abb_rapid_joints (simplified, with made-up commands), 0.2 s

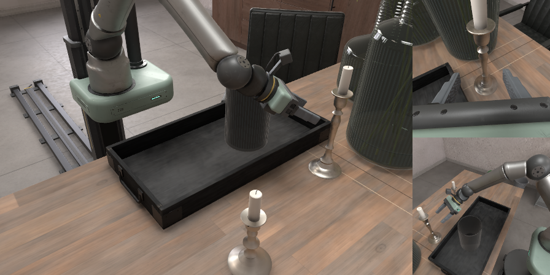R joints -1 39 9 90 77 40 -114, 694 240 194, 39 75 -53, 89 -46 0, 72. Torso joints 448. Camera 1159 -415 648, -66 49 -57, 60 80 -1
MoveAbsJ [-0.8,39.2,9.3,90.4,76.6,40.4,-114.0], v10, fine, tool0;
g_MoveTo 72.0;
Set_torso [448.3];

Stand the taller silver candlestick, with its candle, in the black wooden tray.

MoveAbsJ [-1.2,42.6,10.8,87.1,77.9,40.4,-116.2], v150, fine, tool0;
